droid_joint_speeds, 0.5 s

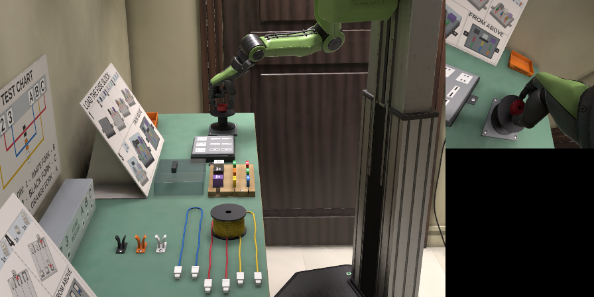R joints -24 30 122 -68 49, 352 -316 893, -1 0 -100, 87 -49 0, 17, tips 13 24 124, 17 68 125, 6 44 70, -11 41 62. Torso joints 835. Base. Camera 792 1608 1527, -21 -91 -37, -97 23 -2

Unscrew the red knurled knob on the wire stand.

[0.00, 0.00, 0.00, 0.00, 0.00, 1.00, -0.010, 0.013, 0.003, 0.009, -0.009, 0.000, 0.000, 0.000, 0.000, 0.000, 0.000, 0.000, 0.000, 0.000, 0.000, 0.000]
